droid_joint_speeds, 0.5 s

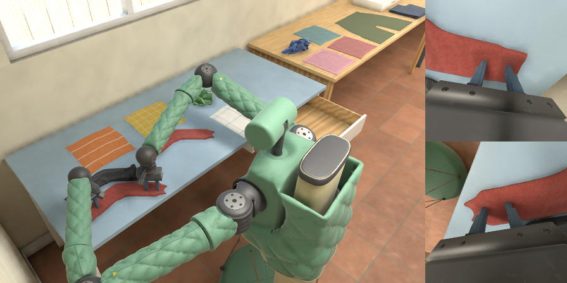R joints 109 2 -105 108 -76 72 -28, 539 251 815, 0 -1 -100, 78 63 0, 40. L joints 90 78 -88 114 91 -92 40, 657 503 816, 1 0 -100, -7 100 0, 40. Torso joints 460. Base. Camera -353 895 2031, 48 -58 -66, -78 -63 -1

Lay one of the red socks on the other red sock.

[-0.01, 0.00, -0.01, -0.01, -0.01, 0.00, 0.00, 0.71, -0.01, 0.00, 0.00, 0.00, -0.01, 0.01, 0.00, 0.71, -0.001, 0.000, 0.000, 0.000]
